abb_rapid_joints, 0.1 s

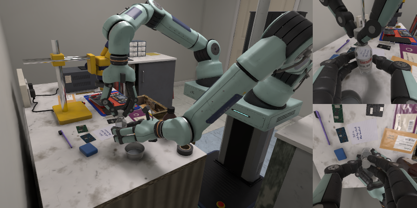R joints 2 58 37 71 -78 88 -153, 693 -50 137, 2 1 -100, -99 14 -2, 11, tips 0 -18 176, 15 16 177, -15 16 178. L joints 12 61 12 99 78 44 -84, 684 -46 57, 34 -88 -34, -93 -37 1, 36, tips 0 28 176, 15 -30 178, -15 -29 178. Torso joints 456. Camera 975 577 459, -54 -75 -39, -82 57 5
T_ROB_R: MoveAbsJ [1.8,58.2,37.5,71.2,-78.2,88.3,-152.8], vmax, fine, tool0;
T_ROB_R: g_MoveTo 11.3;
T_ROB_R: Set_thumb [0.0,-17.9,175.6];
T_ROB_R: Set_index [15.2,15.5,177.3];
T_ROB_R: Set_middle [-15.2,16.4,177.6];
T_ROB_L: MoveAbsJ [11.7,61.0,12.0,99.2,78.2,43.9,-84.2], vmax, fine, tool0;
T_ROB_L: g_MoveTo 35.6;
T_ROB_L: Set_thumb [0.0,28.4,175.5];
T_ROB_L: Set_index [15.2,-29.9,178.3];
T_ROB_L: Set_middle [-15.2,-29.3,177.8];
Set_torso [455.6];

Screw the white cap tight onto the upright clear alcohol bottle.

T_ROB_R: MoveAbsJ [1.4,58.8,36.9,70.5,-78.0,89.4,-153.6], vmax, fine, tool0;
T_ROB_R: g_MoveTo 0.0;
T_ROB_R: Set_thumb [0.0,6.8,163.7];
T_ROB_R: Set_index [15.2,-5.1,167.6];
T_ROB_R: Set_middle [-15.2,-5.5,167.7];
T_ROB_L: MoveAbsJ [11.8,61.1,12.1,99.3,78.4,43.9,-84.8], vmax, fine, tool0;
T_ROB_L: g_MoveTo 20.6;
T_ROB_L: Set_thumb [0.0,0.3,164.0];
T_ROB_L: Set_index [15.2,-6.4,170.0];
T_ROB_L: Set_middle [-15.2,-6.0,169.7];
